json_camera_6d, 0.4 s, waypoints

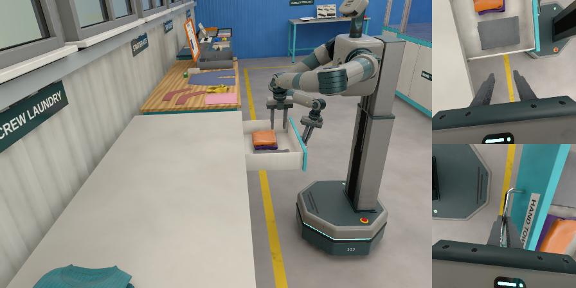R 577 -18 1992, -20 86 46, -98 -20 -6, 12. L 328 -94 1609, 7 81 58, 100 -4 -7, 50. Base. Camera 1632, -6 -89 -46
{"right": {"position": [0.577, -0.018, 1.992], "rotation": [-0.043, 0.462, -0.886, -0.978, -0.199, -0.056], "gripper": 0.012}, "left": {"position": [0.328, -0.094, 1.609], "rotation": [0.040, -0.579, 0.814, 0.997, -0.035, -0.074], "gripper": 0.050}, "base": [0.000, 0.000, 0.000]}

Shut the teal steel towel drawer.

{"right": {"position": [0.557, -0.017, 1.994], "rotation": [-0.051, 0.456, -0.888, -0.978, -0.204, -0.049], "gripper": 0.000}, "left": {"position": [0.329, -0.094, 1.609], "rotation": [0.040, -0.579, 0.814, 0.997, -0.035, -0.074], "gripper": 0.050}, "base": [0.000, 0.000, 0.000]}
